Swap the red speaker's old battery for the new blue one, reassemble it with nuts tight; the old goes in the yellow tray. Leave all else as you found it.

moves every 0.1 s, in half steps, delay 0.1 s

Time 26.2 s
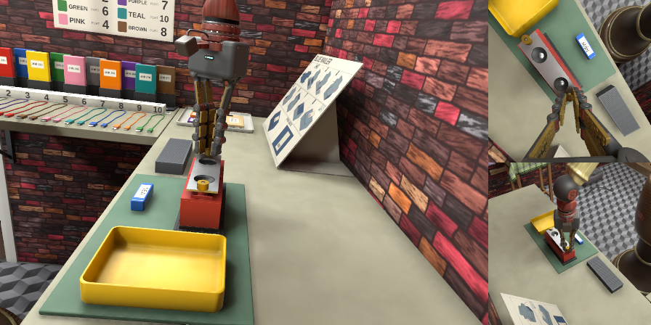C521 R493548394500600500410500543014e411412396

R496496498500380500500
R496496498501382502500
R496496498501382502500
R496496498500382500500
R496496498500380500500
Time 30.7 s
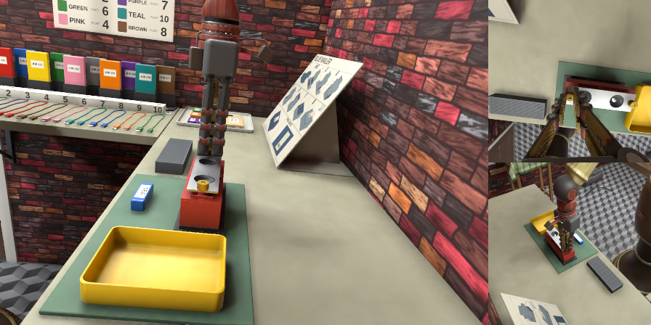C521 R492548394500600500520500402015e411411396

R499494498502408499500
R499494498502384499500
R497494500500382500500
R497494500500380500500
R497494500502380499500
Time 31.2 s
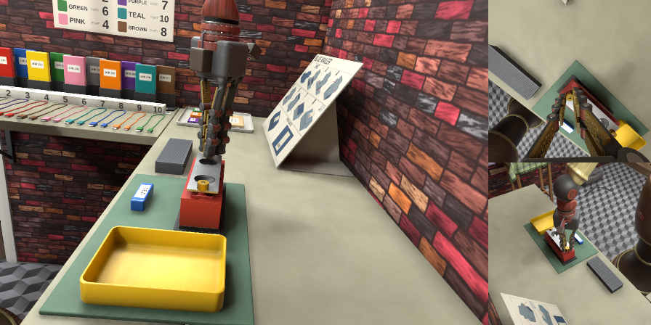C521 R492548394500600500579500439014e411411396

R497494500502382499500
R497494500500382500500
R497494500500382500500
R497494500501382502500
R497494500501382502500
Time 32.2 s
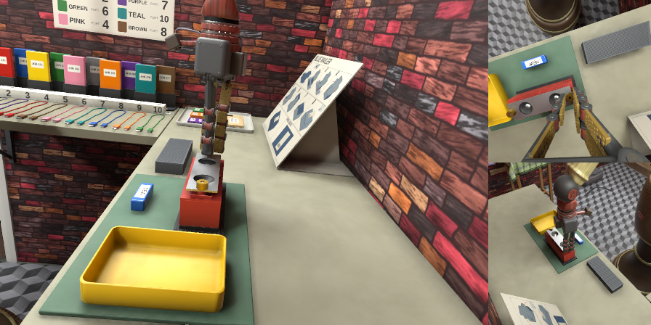C521 R492548394500600500513500599014e411411396

R497496500501380502500
R496496498500380500500
R496496498502382499500
R495496496503382500500
R495496496501382502500
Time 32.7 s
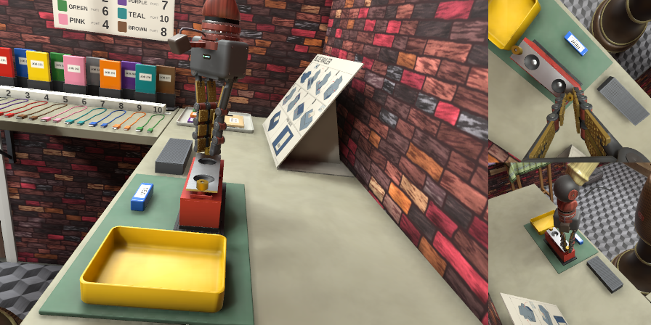C521 R492548394500600499421500561014e411411396

R495496496500380500500
R496496498500380500500
R496496495500382500500
R498496497500382500500
R498496497499382498500
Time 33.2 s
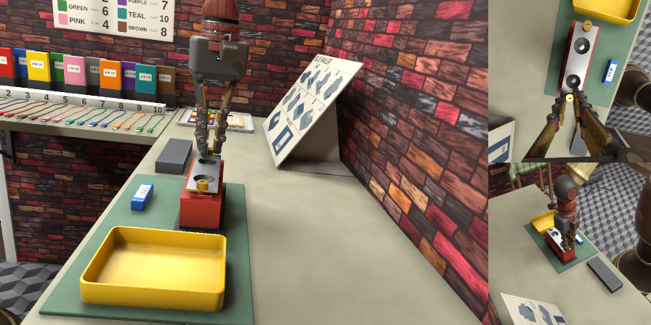C521 R492548394500600500408500462014e411411396

R498496497499380498500
R498496497502388499510
R498494497502428499500
R498494497500470500500
hold
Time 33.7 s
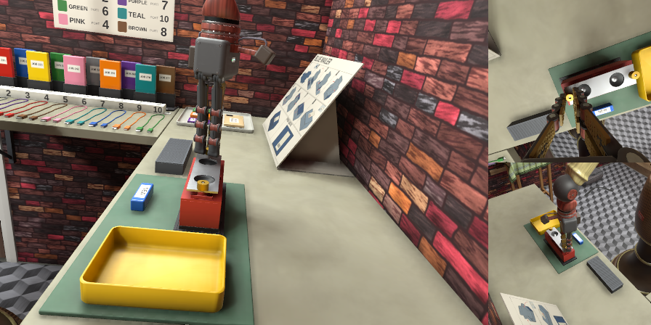C521 R492548394500600500476500403014e411412396

R497496500500508500500
R497498500502548499500
R497498500499590498500
R496496498499614498500
R497494500500620500500
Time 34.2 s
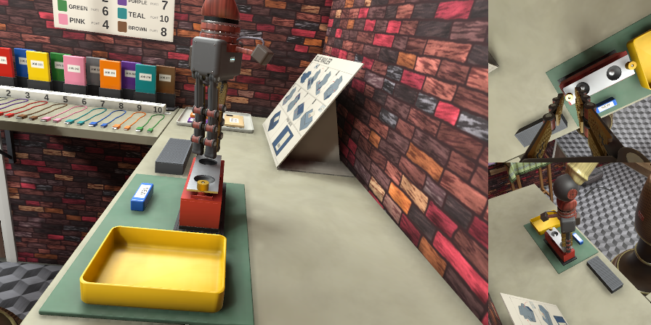C521 R492548394500600500449500414024e411412396

R499496498500620500500
R499496498500618500500
R497498500500618500500
R497496500500618500500
R496496498500620500500
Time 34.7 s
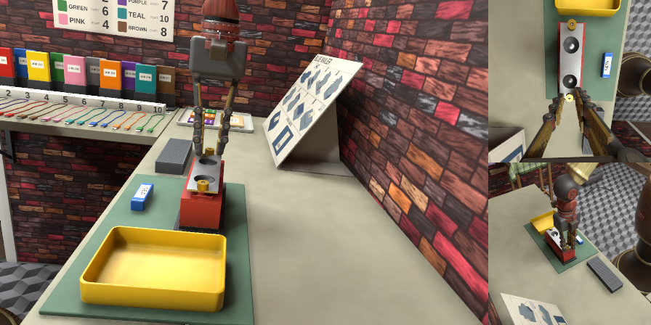C521 R492548394500600500400500501024e411411396

R497496500500620500500
R496496498500618500500
R497496500498618501500
R499496498498618501500
R497496500500618500500
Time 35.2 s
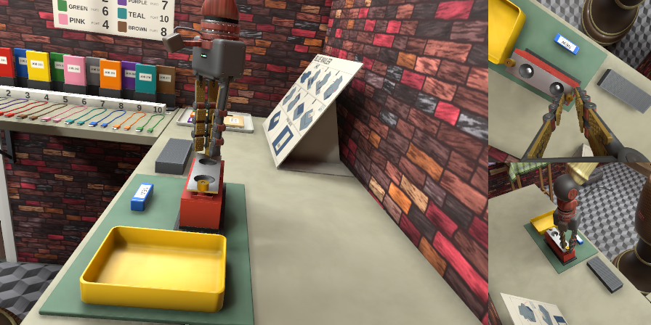C521 R492548394500600500451500587024e411412396

R496496498500618500500
R496496498500620500500
R499496498500620500500
R497498500500618500500
R497496500500618500500
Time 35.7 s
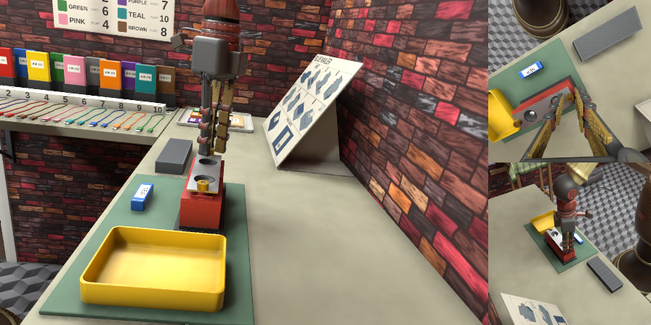C521 R492548394499600500551500586024e411412396

R497496500500618500500
R497496500499618498500
R496496498500618500500
R496496498500618500500
R499496498500620500500
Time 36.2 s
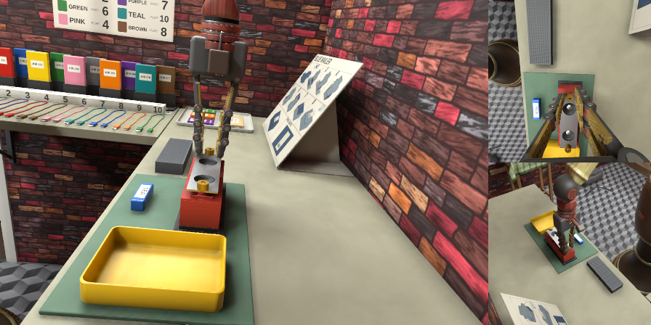C521 R492548394500600500600500500024e411412396

R497498500500618500500
R497496500500618500482
R497496500500618500500
R497496500497612500500
R497496500498572501500
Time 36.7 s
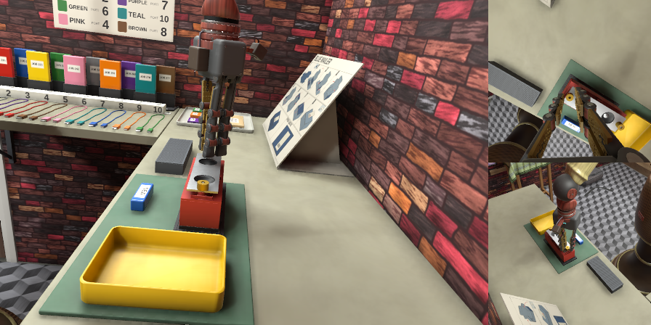C521 R492548394500600501550501413024e411412396

R497496500500530500500
hold
hold
hold
hold
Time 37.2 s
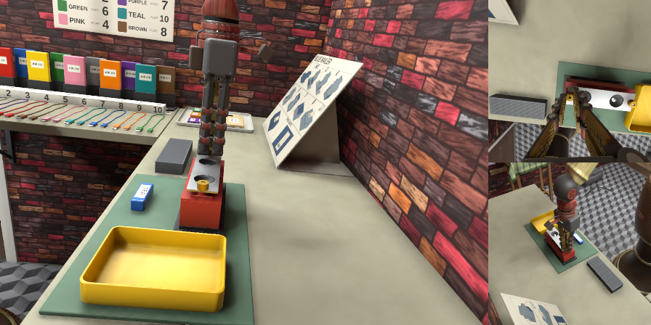C521 R492548394500600500519500402014e411412396

R498496497500452500500
R498496497500406500500
R499496498500382500500
R497496500502382499500
R497496500502382499500
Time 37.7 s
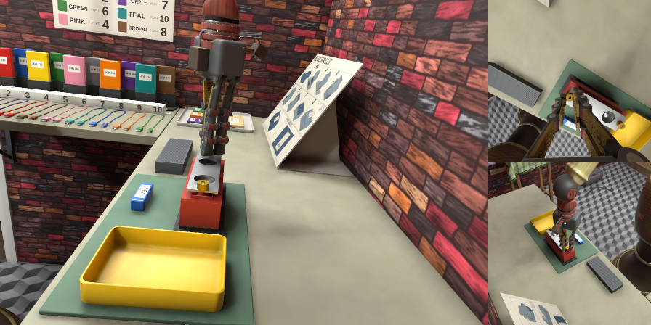C521 R492548394500600500565500424014e411412396

R497496500502382499500
R497496500500380500500
R497496500500380500500
R497496500502382499500
R497496500502382499500
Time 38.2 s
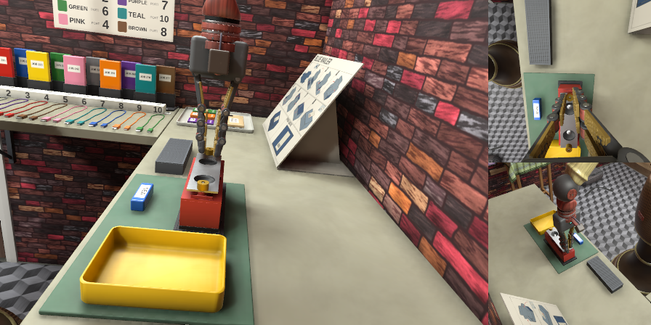C521 R492548394500600500598500519014e411412396

R497496500502382499500
R497496500500382500500
R497496500500382500500
R496496501501380502500
R494496499501380502500
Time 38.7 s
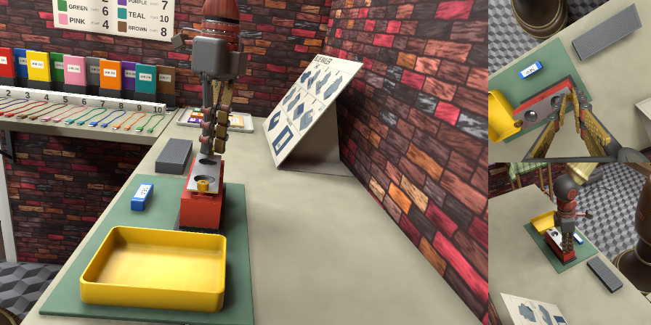C521 R492548394500600500533500594014e411412396

R494496499500382500500
R494496499500382500500
R494496499501382502500
R496496498501380502500
R496496498501380502500
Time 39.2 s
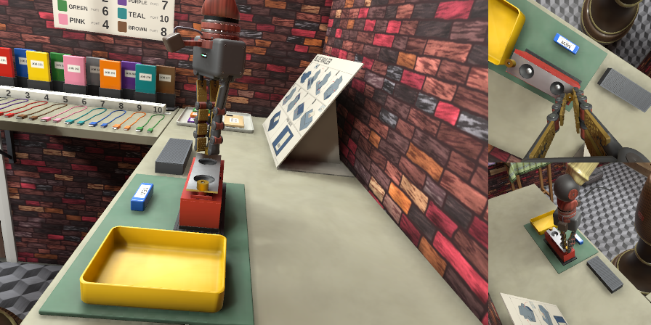C521 R492548394500600499435501576014e410412396

R496496498501382502500
R496496498500382500500
R496496498500382500500
R496496498500382500500
R496496498501382502500
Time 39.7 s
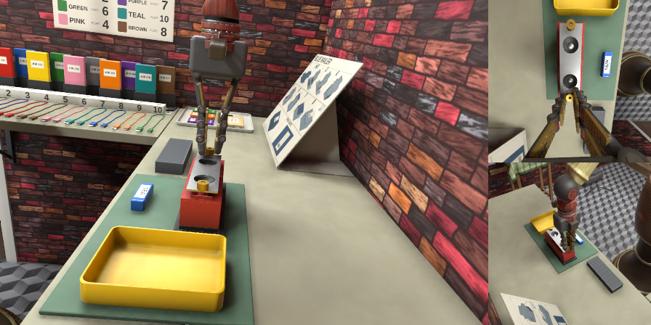C521 R492548394500600499402500482014e410412396

R496496498501380502500
R496496498500380500500
R496496498502388499500
R496492498500428500500
R496490498500472500500
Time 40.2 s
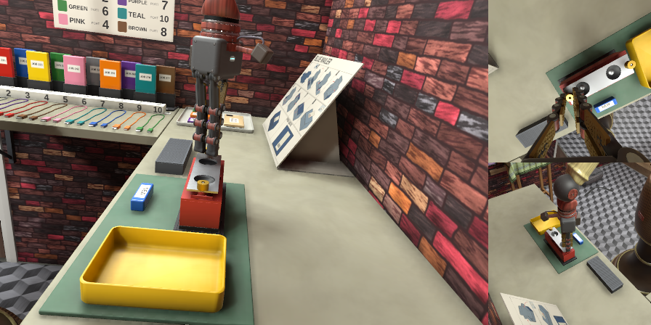C521 R492548394500600500466500406014e410412396

R496488498
hold
R496492498500500500500
hold
Re520502500
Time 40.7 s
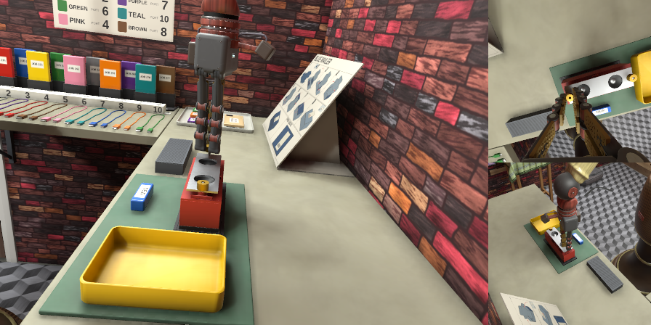C521 R492546394500600500478500403014e410411396

R499496498
R500498500
hold
hold
hold
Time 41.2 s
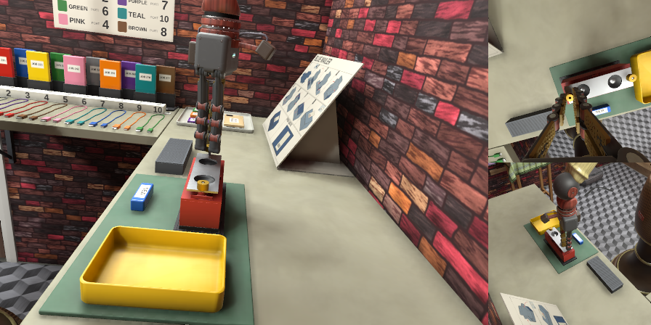C521 R492546394500600500478500403014e410410396

R497492500
R496486498500502500500
R489474498500512500500
R479468498500528500500
R463476500500554500500
R447492500500576500500
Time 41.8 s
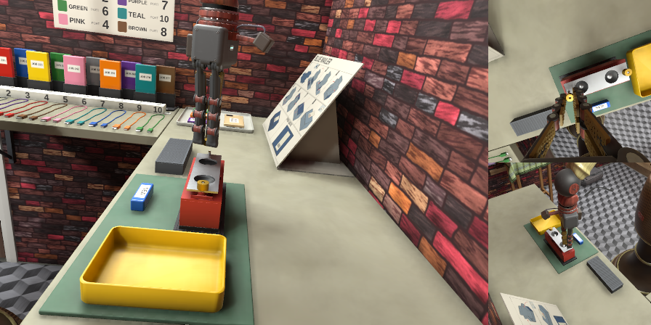C521 R491543394500600500469500405014e408407396

R437508500500592500500
R436518501500596500500
R438536501501592502500
R443552501500586503500
R452566499498574501500
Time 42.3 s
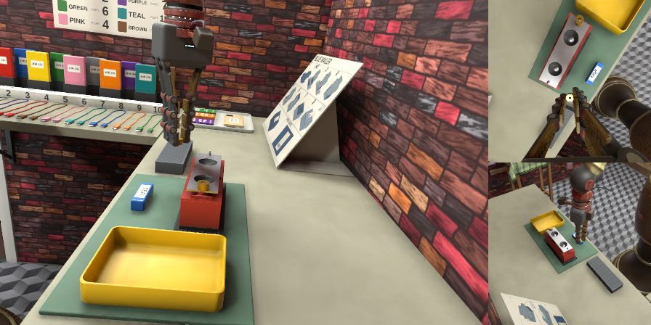C521 R476546394501600500412500452014e401402396

R460570500500558500500
R470560500500538500500
R482546499500522500500
R492530499499510498500
R496520498
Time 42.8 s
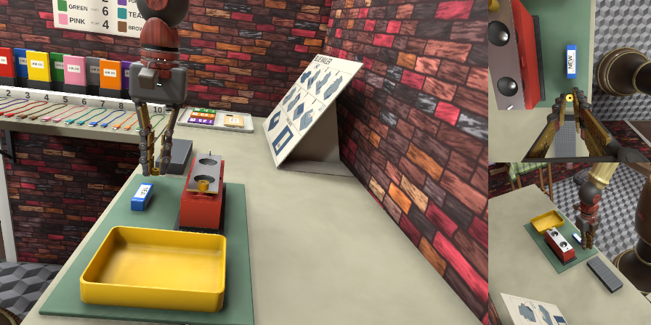C521 R468562395499600500400499496014e405409396

R499508498
R497504500502500499518
hold
hold
R499496498
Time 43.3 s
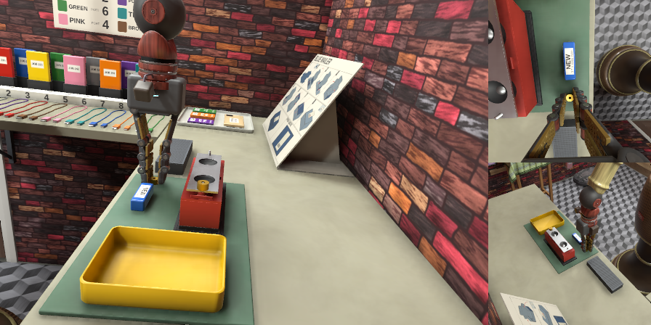C521 R468566395500600500400500498014e407411396

hold
hold
hold
hold
R497482500
R499466498500502500500
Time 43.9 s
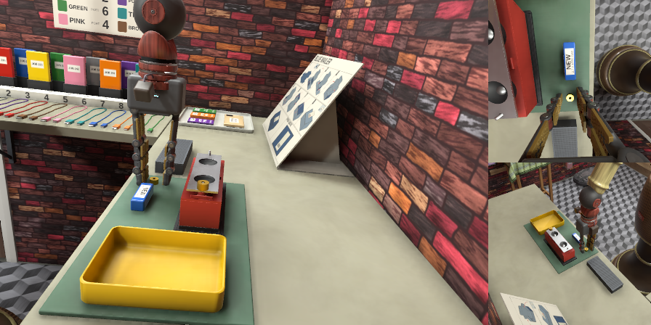C521 R468566394500600500400500498032e407411396

R504442492500510500500
R510430480500520500500
R526420461500536500500
R535422444500552500500
R549434428500570500500
